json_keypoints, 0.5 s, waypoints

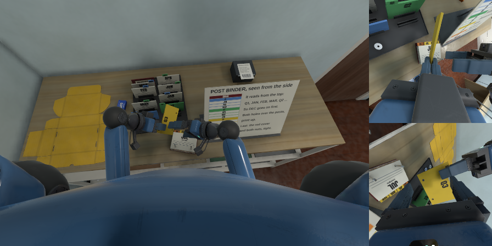R 354 24 190, 25 78 -57, 7 58 81, 94. L 369 97 189, 20 -56 -80, -41 -79 45, 7. Base. Head 0 66. Camera 89 0 855, 41 0 -91, 0 -100 0
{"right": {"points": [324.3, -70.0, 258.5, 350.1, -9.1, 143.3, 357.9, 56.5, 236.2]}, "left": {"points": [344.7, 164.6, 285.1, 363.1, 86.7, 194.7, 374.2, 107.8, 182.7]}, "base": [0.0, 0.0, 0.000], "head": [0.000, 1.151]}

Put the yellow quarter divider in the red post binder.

{"right": {"points": [334.1, -39.2, 251.2, 373.0, 9.9, 134.1, 359.7, 86.7, 217.3]}, "left": {"points": [320.4, 175.6, 265.0, 331.5, 87.3, 183.8, 337.0, 101.8, 171.2]}}
